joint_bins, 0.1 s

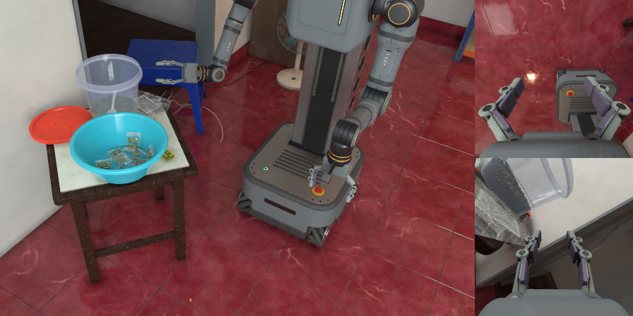R joints -53 36 85 -106 -73 101, 225 -563 585, 77 -61 19, -44 -28 86, 48. L joints 1 0 106 0 -107 0, 422 216 534, 0 0 -100, 0 -100 0, 106. Torso joints 471. Camera 1461 429 1538, -67 -34 -66, -50 86 6

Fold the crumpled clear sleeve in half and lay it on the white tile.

125 133 121 119 130 131 116 128 128 128 128 128 128 255 128
